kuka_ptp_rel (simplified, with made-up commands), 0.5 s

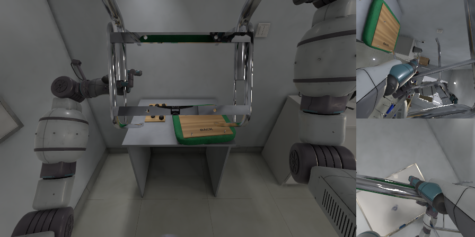R joints 91 21 -1 96 122 -95 39, 586 -143 1437, -69 64 -34, 54 77 35, 0, tips 85 117 98, 32 62 97, 7 52 71. L joints 66 19 3 93 113 -89 90, 720 156 1230, -41 -75 51, -53 66 54, 0, tips 71 -123 96, 32 -57 71, 7 -56 69. Torso joints 430. Base. Head 0 35. Camera 230 0 1400, 81 0 -58, 0 -100 0

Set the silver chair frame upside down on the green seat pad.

R: PTP_REL {A1 -6.17, A2 0.02, A3 4.10, A4 6.51, A5 -2.61, A6 -3.47, A7 -18.46}
R: SET_index({index_x 0.0, index_y -1.6, index_z -1.2})
R: SET_middle({middle_x -0.8, middle_y -0.5, middle_z -1.1})
L: PTP_REL {A1 6.86, A2 -3.43, A3 -1.38, A4 -12.08, A5 -3.32, A6 -3.14, A7 -24.97}
